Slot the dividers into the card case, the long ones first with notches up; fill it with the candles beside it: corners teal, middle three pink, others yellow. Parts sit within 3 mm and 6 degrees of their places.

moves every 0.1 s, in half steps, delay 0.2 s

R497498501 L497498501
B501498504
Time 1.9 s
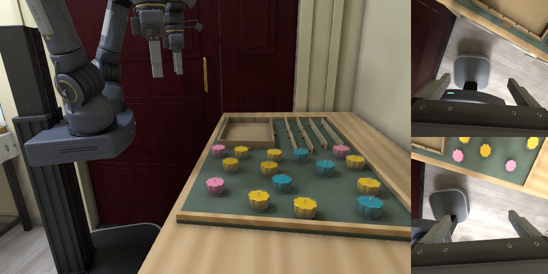C518 R474517406500600500519500402110e399442426 L475523498500600500519500402110e418445548

B503493515
B507486530
B510479545
B513474557
B516470567
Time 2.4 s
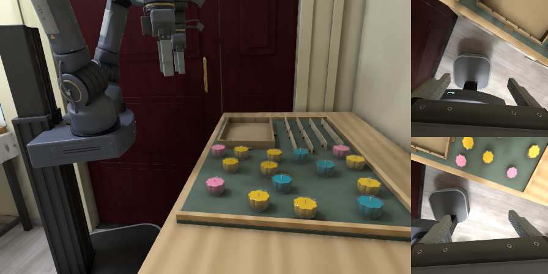C518 R483516409500600500526500403110e408442423 L478523501500600500526500403110e418445546

B518468573
B519466577
B518467575
B517468572
B515472563
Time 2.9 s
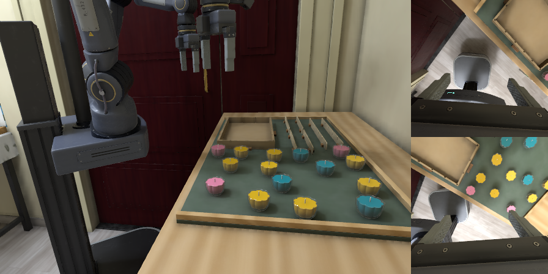C518 R515517424500600500550500413110e439442419 L487523512500600500550500413110e417445540

B512476554
B509482539
B505488526
hold
hold
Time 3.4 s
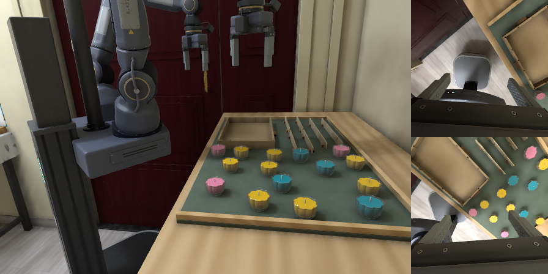C518 R534517439500600500564500423110e459442420 L491523520500600500564500423110e416445536

hold
hold
hold
hold
hold
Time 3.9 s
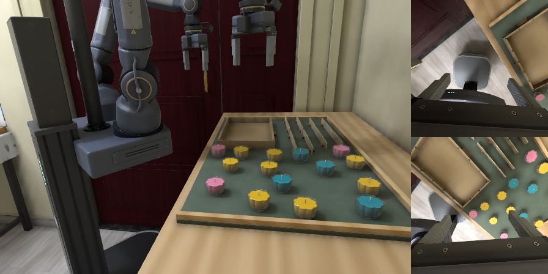C518 R534517439500600500564500423110e460442420 L491523520500600500564500423110e416445536

R499500502500500500460
R513506506500496500460 L491498508
R531516515501490498460 L484498516
R557530526501480498500 L473498529
R579540535501474498460 L463498540
R594552540500470500460 L452500553
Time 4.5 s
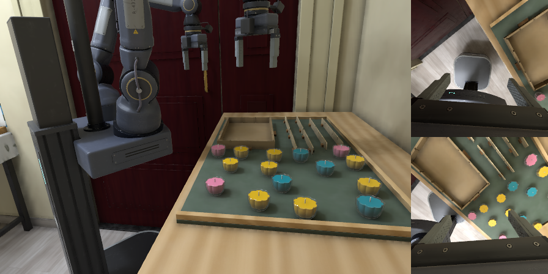C518 R539519441500600500568500426095e468443422 L489523522500600500564500423110e414444538

R602558543500468500460 L444500565
R603564546501466498468 L435498573
R601566545499466497500 L429498577
R598570542499466497500 L424498575
R596576541501466498500 L415498570
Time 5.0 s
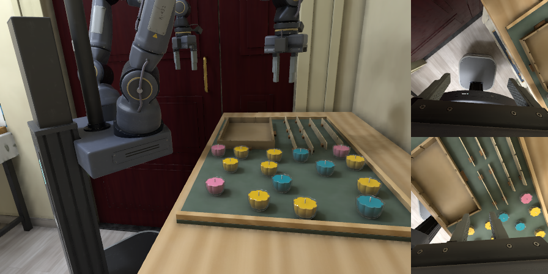C518 R564534452499600500585501448027e496452429 L476523538500600500564500423110e399442544

R593584538501466498500 L405498556
R581588534501468498500 L404500539
R565592526501472498500 L409500524
R550592521501480498500 L416500516
R530574512501488496500 L436498508
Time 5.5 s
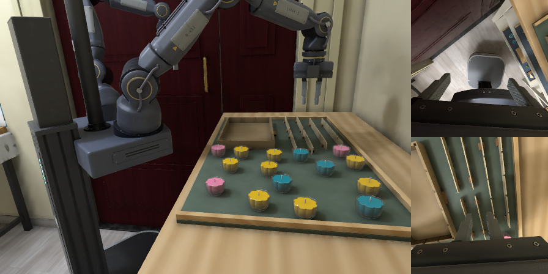C518 R588556462499600500597501475027e520473438 L453523552500600500564500423110e376442545

R513552505 L458498505
R503526499 L478498501
hold
R498498499
hold
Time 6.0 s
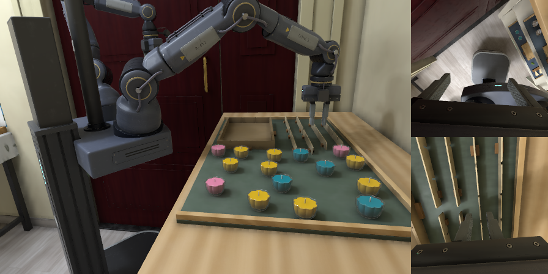C518 R594570464500600501598500482027e525480440 L442523554500600500564500423110e367444543

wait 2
R496496501 L496498499
hold
R496496501 L496498501
L496500501
hold
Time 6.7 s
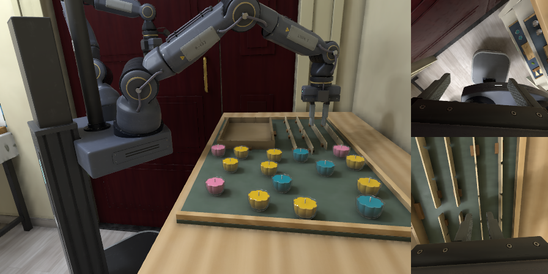C518 R593570464500600501598500482027e525480440 L442523554500600500564500423110e367444543

hold
R501510503
R504524508
R503536510
R501536509498500499500
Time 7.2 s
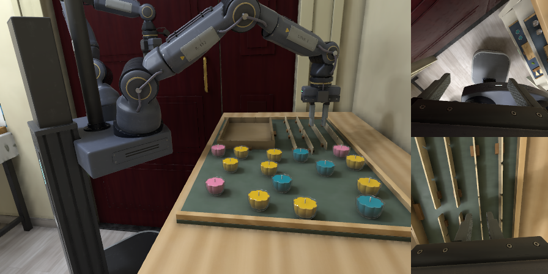C518 R594572465500600501598500482027e526482441 L441523554500600500564500423110e366444543

R500526506
R499512504500500500474
R497502501
hold
hold
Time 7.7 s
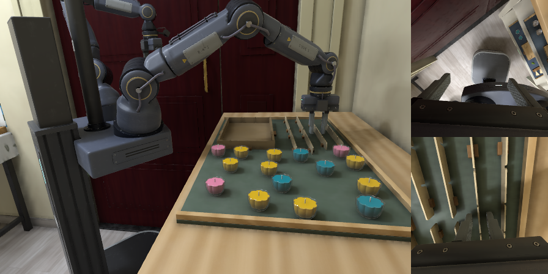C518 R594578466500600500598500482027e528485442 L441523554500600500564500423110e366444543

hold
hold
hold
hold
R498474499
R496450501
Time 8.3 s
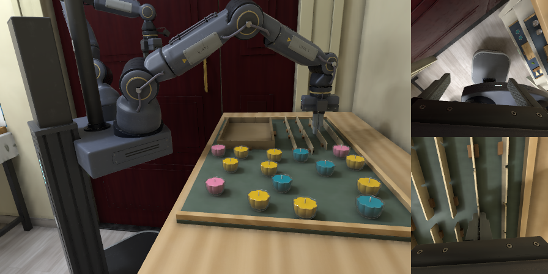C518 R594578466500600500598500482002e528485442 L441523554500600500564500423110e366444543

R475438504
R448446510
R415458515
R387474521
R367490524
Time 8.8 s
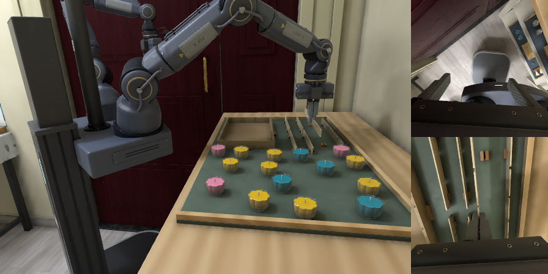C518 R585567468500600500598500482002e520473440 L441523554500600500564500423110e366444543

R363500525
R368510523502502501500e448452484
R373514524504500501500
R397514518506500500500
R430512514506500500500
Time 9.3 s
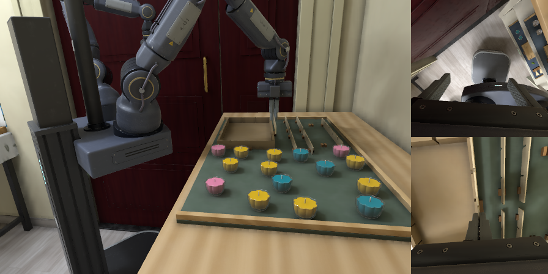C518 R552567474501600501598499482002e505457436 L441523554500600500564500423110e367444544

R464508507
R486502504
hold
hold
hold
R498502499
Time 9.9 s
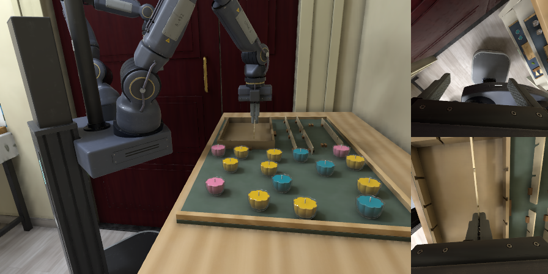C518 R542569476501600504598500482002e502455436 L441523554500600500564500423110e367444543

R498504499
R499508497
R501510498
R499512497
R499510497
R497508497
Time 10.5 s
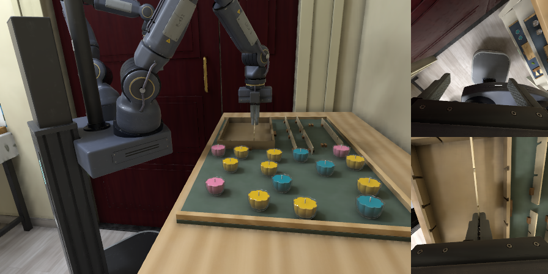C518 R543571476501600504598500482002e503456436 L441523554500600500564500423110e367444543

R497510497
R499510497498500499500
R498510499
R498510499497500501500
R498510499497500501500
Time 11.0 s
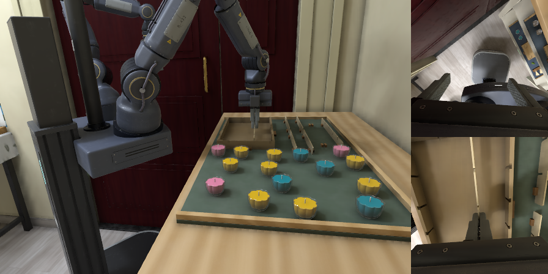C518 R542574475501600503598500482002e505457437 L441523554500600500564500423110e367444543

R500510500
R499510502498500499500
R497510501496500501500
R497508501
hold
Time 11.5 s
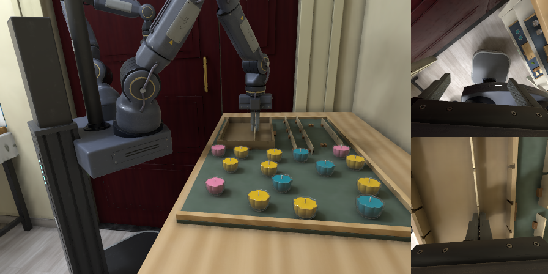C518 R542577476500600501598500482002e507458439 L441523554500600500564500423110e367444543

hold
R498502499500500500525
hold
hold
hold
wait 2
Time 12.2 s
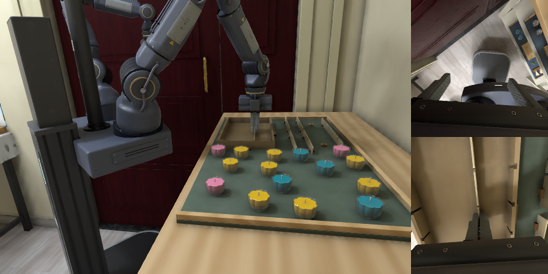C518 R542578476500600500598500482011e507459440 L441523554500600500564500423110e367444544

R496496499
R498470499
R501442498
R518436496
R539450490
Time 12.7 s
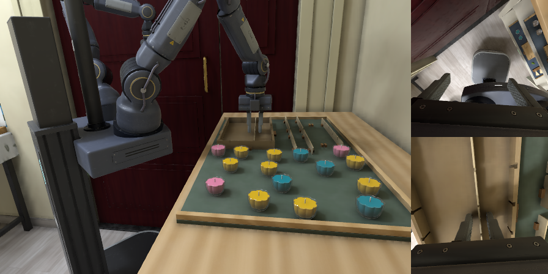C518 R543574476500600500598500482027e504456438 L441523554500600500564500423110e367444543

R576466482
R601478475
R620488471
R626496471
R629506470
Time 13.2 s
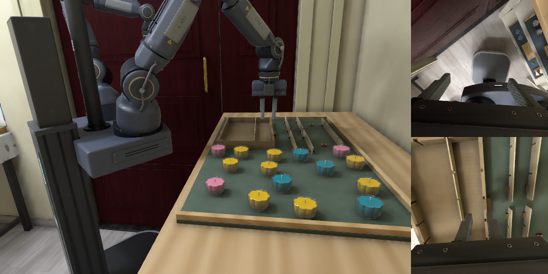C518 R560564472500600500598500482027e509460437 L441523554500600500564500423110e367444544

R630510470
R626514471
R617518474
R594522477
R567520485
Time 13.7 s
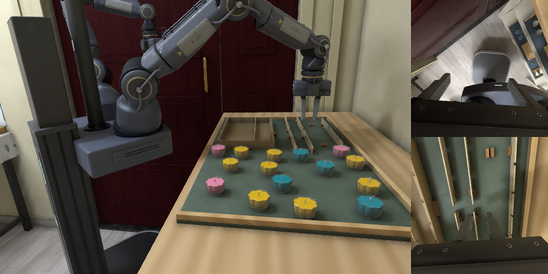C518 R593566465499600500598501482027e526482441 L441523554500600500564500423110e366444543

R535512491
R512504496
hold
hold
R500510506
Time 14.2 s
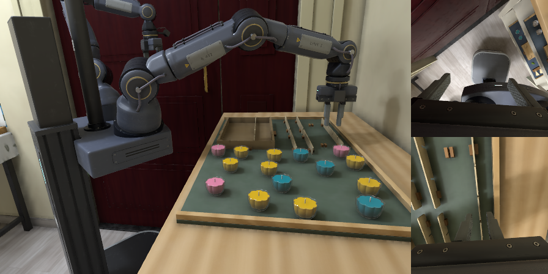C518 R605570461499600500598501482027e531492444 L441523554500600500564500423110e366444543

R501522511
R500534513
R499534510
R498526506
R499512502501500498474
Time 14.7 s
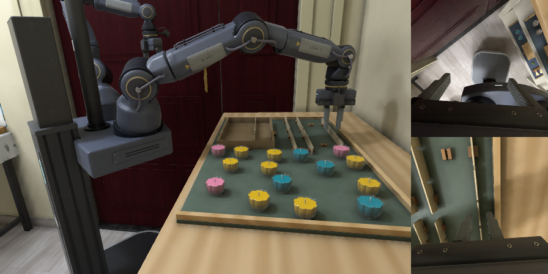C518 R605576464500600500598500482027e532496445 L441523554500600500564500423110e366444543

R498502499
hold
hold
hold
hold
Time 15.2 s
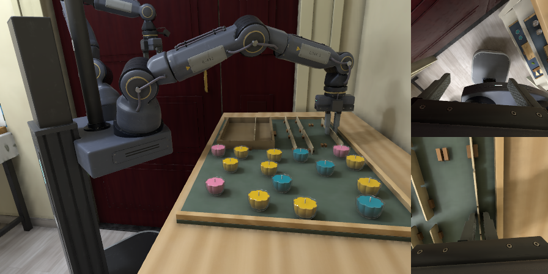C518 R605579464500600500598500482002e533496445 L441523554500600500564500423110e366444543

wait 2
R498474499
R494452500
R475438504
R451444509
R419454515
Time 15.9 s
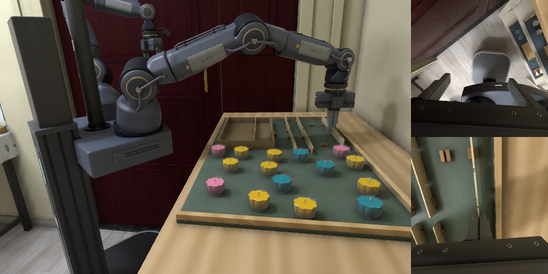C518 R605573464500600500598500482002e531491444 L442523554500600500564500423110e366444543

R394468521
R374482523
R370494523
R367502524
R367506524
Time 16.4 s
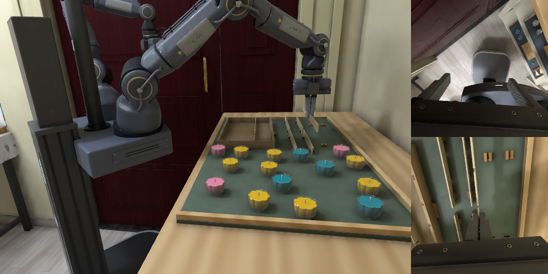C518 R581564468501600500598499482002e515467439 L441523554500600500564500423110e367444543

R365512524
R363514523
R367514524501498503500
R378512524504500501500
R405510518506500500500
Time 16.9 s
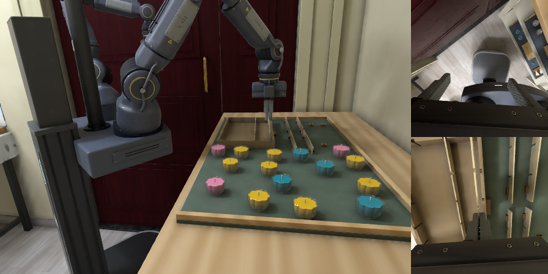C518 R547567475501600500598499482002e501454437 L441523554500600500564500423110e367444544

R433506511506500500500
R465502505
hold
hold
hold
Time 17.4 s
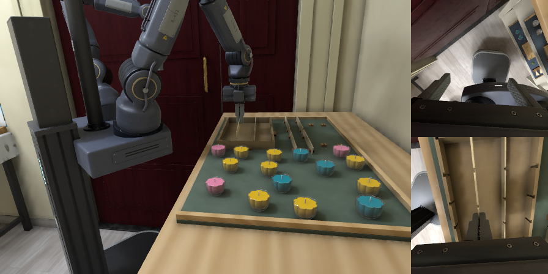C518 R529569478501600504598499482002e496451436 L441523554500600500564500423110e367444544

R498500499
hold
R498502499
R498504499
R498508499
R498510499
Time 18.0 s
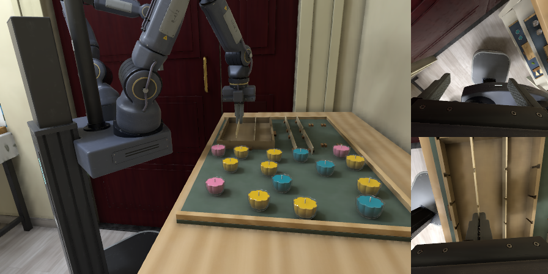C518 R529569478501600504598500482002e497451437 L441523554500600500564500423110e367444544

R499510497
R498510495
R498510495
R497510497
R498510499e511508499
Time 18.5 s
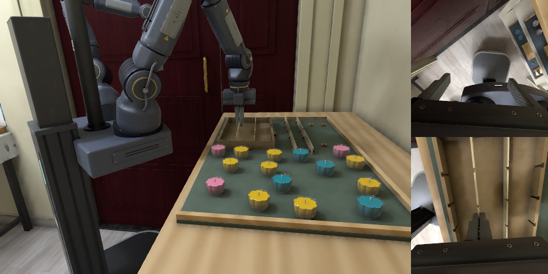C518 R529572478501600504598500482002e498452438 L441523554500600500564500423110e367444543

R498510499497500501500
R500512500
R500510500496500499500
R498510499496500499500
R498510499
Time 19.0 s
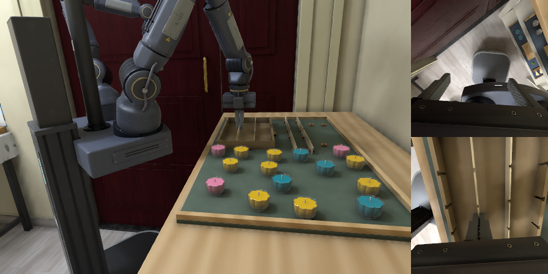C518 R529575478500600503598500482002e501454439 L441523554500600500564500423110e367444544

R498510499497500501500
R498508499
hold
hold
R498498499
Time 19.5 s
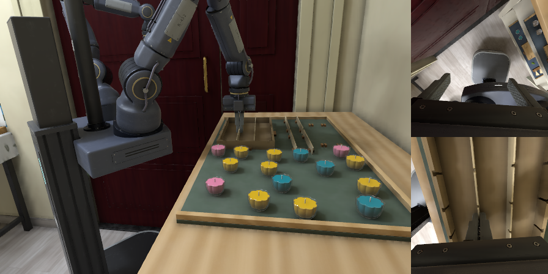C518 R529577478500600500598500482002e503455441 L441523554500600500564500423110e367444544

hold
hold
hold
R498500499500500500525
hold
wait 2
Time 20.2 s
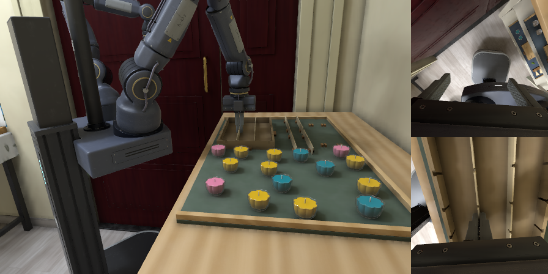C518 R529578478500600500598500482007e503455441 L441523554500600500564500423110e367444543

hold
hold
R498488499
R498464499
R506444502
R523442508
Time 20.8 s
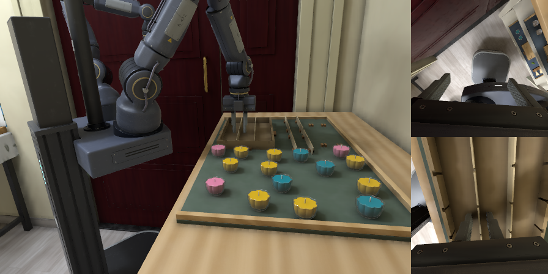C518 R529576478500600500598500482027e501454440 L441523554500600500564500423110e367444543

R546458514
R579474523
R605486527
R616498531
R622506533
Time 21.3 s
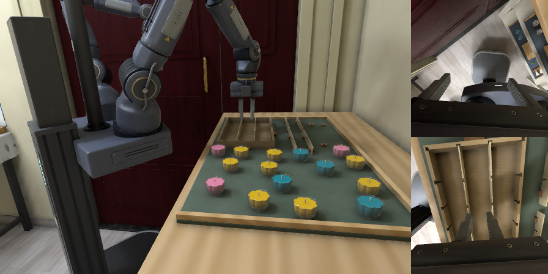C518 R541565482500600500598500482027e503455440 L441523554500600500564500423110e367444543

R616514531
R605518527
R583520522
R554518514
R525510506
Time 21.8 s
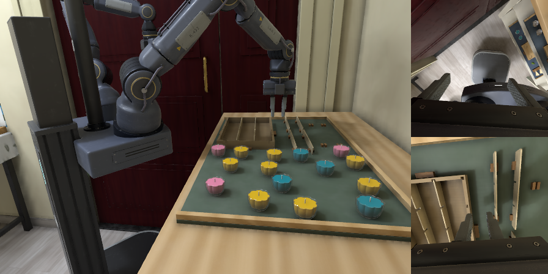C518 R571568490499600500598501482027e519470449 L441523554500600500564500423110e366444543

hold
hold
R498498499
R499502502
R502512507
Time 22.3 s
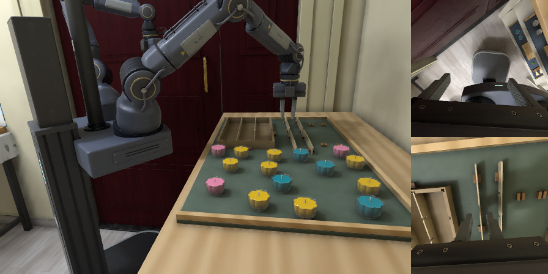C518 R576570491500600500598500482027e520473451 L441523554500600500564500423110e366444543

R501524509
R501534509
R499534508
R499524504
R499512502501500498474
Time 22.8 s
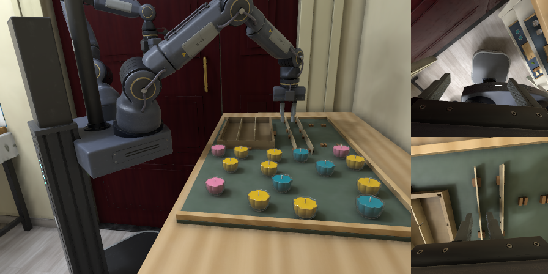C518 R576576493500600500598500482027e523477453 L441523554500600500564500423110e366444543

hold
hold
hold
hold
hold
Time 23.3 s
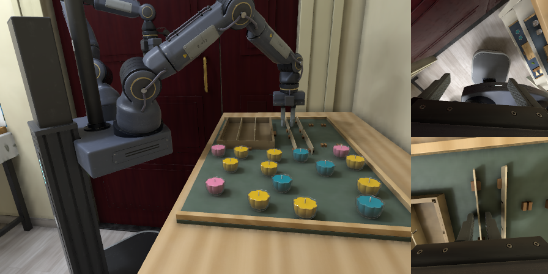C518 R577579493500600500598500482007e523478454 L441523554500600500564500423110e366444543

hold
hold
R498474499
R496452499500502500500
R487448502500512500500
R474462502499528502500
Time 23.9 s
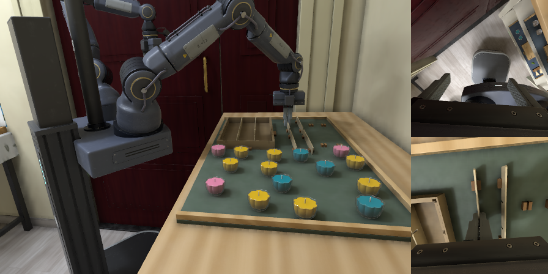C518 R577576493500600500598500482002e522475453 L441523554500600500564500423110e366444543

R458474505500548500500
R447480505500562500500
R437486506500572500500
R437492506500576500500
R435496505500578500500
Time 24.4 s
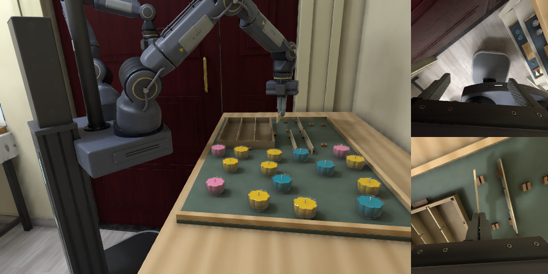C518 R568568494500600500585500448002e514466454 L441523554500600500564500423110e366444543

R437498506500576500500
R437502506499576502500
R437504506499576502500
R437506506500576500500
R441506505500570500500
